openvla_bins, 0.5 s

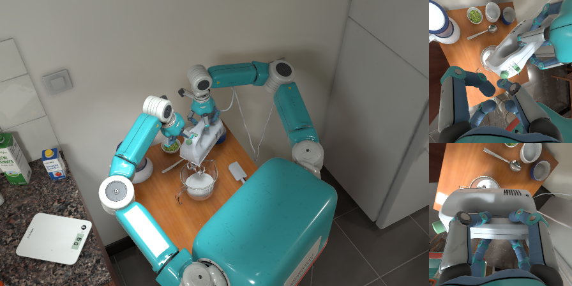R -35 -78 1654, 6 62 78, 97 -22 9, 43, tips 0 -29 122, 28 0 122, 0 27 122, -29 0 122. L -117 -31 1560, 25 34 91, 48 -86 19, 6, tips 0 0 123, 19 0 91, 0 -19 91, -19 0 91. Base. Camera 1561, -3 -66 -75

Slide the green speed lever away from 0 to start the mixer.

129 131 138 124 130 126 58 128 128 128 128 128 128 128 128 128 128 128 128 128 128 128 128 128 128 12 128 128 128 128 128 128 128 128 128 128 128 128 128 128 128
